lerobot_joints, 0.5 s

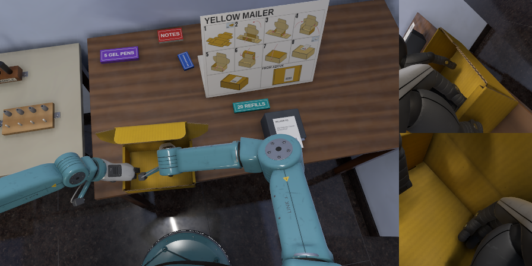R joints 74 16 -107 89 48 -66 87, 435 -33 805, -31 0 -95, 95 2 -31, 40, tips 15 19 124, 21 74 125, 4 74 125. L joints 81 39 -113 98 -90 28 134, 425 107 829, 18 5 -98, 8 99 6, 3, tips 17 -36 124, 20 -54 123, 5 -54 122. Torso joints 349. Base. Camera 209 -88 1736, 33 -7 -94, -17 -99 1
{"right_j1.pos": 74.2, "right_j2.pos": 16.1, "right_j3.pos": -106.5, "right_j4.pos": 89.3, "right_j5.pos": 48.1, "right_j6.pos": -65.8, "right_j7.pos": 87.5, "right_grip.pos": 42, "right_thumb_x.pos": 14.7, "right_thumb_y.pos": 19.0, "right_thumb_z.pos": 124.2, "right_index_x.pos": 21.3, "right_index_y.pos": 74.1, "right_index_z.pos": 125.0, "right_middle_x.pos": 4.1, "right_middle_y.pos": 74.4, "right_middle_z.pos": 125.2, "left_j1.pos": 80.8, "left_j2.pos": 38.6, "left_j3.pos": -113.0, "left_j4.pos": 97.8, "left_j5.pos": -89.7, "left_j6.pos": 27.9, "left_j7.pos": 134.3, "left_grip.pos": 3, "left_thumb_x.pos": 17.5, "left_thumb_y.pos": -36.0, "left_thumb_z.pos": 123.7, "left_index_x.pos": 20.1, "left_index_y.pos": -53.7, "left_index_z.pos": 122.7, "left_middle_x.pos": 5.0, "left_middle_y.pos": -54.1, "left_middle_z.pos": 122.1, "t1.pos": 349.1, "forward.pos": 0.0, "left.pos": 0.0, "turn_left.pos": 0.0}

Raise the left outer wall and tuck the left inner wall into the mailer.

{"right_j1.pos": 73.4, "right_j2.pos": 15.5, "right_j3.pos": -107.0, "right_j4.pos": 87.3, "right_j5.pos": 49.5, "right_j6.pos": -65.3, "right_j7.pos": 86.0, "right_grip.pos": 48, "right_thumb_x.pos": 14.9, "right_thumb_y.pos": 20.0, "right_thumb_z.pos": 124.5, "right_index_x.pos": 22.1, "right_index_y.pos": 85.1, "right_index_z.pos": 126.1, "right_middle_x.pos": 4.1, "right_middle_y.pos": 74.0, "right_middle_z.pos": 125.5, "left_j1.pos": 82.9, "left_j2.pos": 33.6, "left_j3.pos": -116.4, "left_j4.pos": 96.7, "left_j5.pos": -99.7, "left_j6.pos": 31.6, "left_j7.pos": 146.3, "left_grip.pos": 0, "left_thumb_x.pos": 20.6, "left_thumb_y.pos": -71.7, "left_thumb_z.pos": 104.7, "left_index_x.pos": 20.1, "left_index_y.pos": -35.6, "left_index_z.pos": 113.7, "left_middle_x.pos": 5.0, "left_middle_y.pos": -47.1, "left_middle_z.pos": 119.1, "t1.pos": 347.7, "forward.pos": 0.0, "left.pos": -0.1, "turn_left.pos": 0.0}
